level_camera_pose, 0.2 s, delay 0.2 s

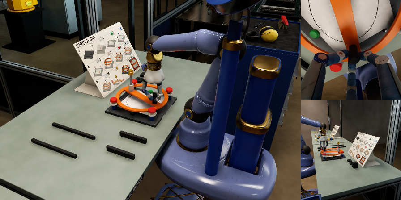R 20 659 1075, 1 100 0, 100 -1 2, 15, tips 0 -12 145, 10 18 146, -10 9 145. Base. Camera 747, 0 53 85, 100 0 0
R505665519501600500600499502015t500500500i500500500m500500500 B500500500

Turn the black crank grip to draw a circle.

R502665517501600500600499493000t501508496i494475492m503501499
